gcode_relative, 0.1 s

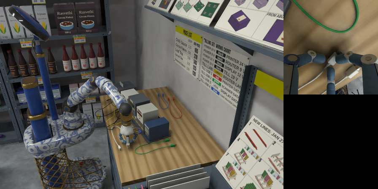R 321 -484 860, 0 -5 -100, -99 -16 1, 26, tips 0 -21 133, 17 10 132, -18 11 133. Base. Camera -65 -1529 1790, 37 80 -46, 90 -43 -2

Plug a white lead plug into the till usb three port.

G91 G1 X-1.1 Y0.4 Z-0.7 A-0.9 B0.3 C2.0 S26.9
